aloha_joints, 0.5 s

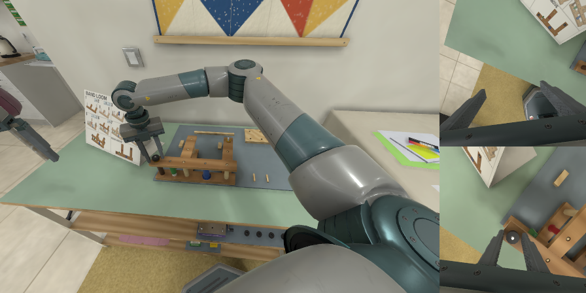R joints 98 14 -97 90 -82 85 -101, 609 4 138, 0 0 -100, -6 -100 0, 42. L joints 107 49 -95 91 102 -98 43, 632 337 251, 0 0 -100, 0 -100 0, 128. Torso joints 652. Base. Head -28 43. Camera 127 -38 583, 64 -34 -69, -47 -88 0
[1.874, 0.849, -1.651, 1.593, 1.775, -1.713, 0.752, 1.00, 1.712, 0.250, -1.693, 1.579, -1.436, 1.478, -1.769, 0.33, 0.652, 0.000, 0.000, 0.000, -0.488, 0.756]

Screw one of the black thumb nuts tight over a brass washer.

[1.874, 0.849, -1.651, 1.593, 1.775, -1.714, 0.752, 1.00, 1.684, 0.252, -1.653, 1.581, -1.467, 1.515, -2.625, 0.33, 0.652, 0.000, 0.000, 0.000, -0.487, 0.756]
